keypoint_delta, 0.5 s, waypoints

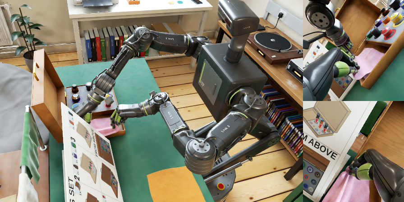R -219 804 633, 1 96 -30, -89 -12 -43, 0, tips 14 41 125, 25 49 125, 5 48 126, -10 43 56, -22 42 51. L -88 798 675, -47 84 -27, 88 47 -7, 0, tips 15 -45 125, 26 -50 126, 6 -52 128, -10 -42 56, -22 -42 51. Base. Camera 1635, 5 69 72, 100 -8 0

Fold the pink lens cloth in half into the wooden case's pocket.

R499501502499502503499501503t502518494i497492497m500493496r500500500l500500500 L499501503499500502499500502t502483494i495510497m500512494r500500500l500500500
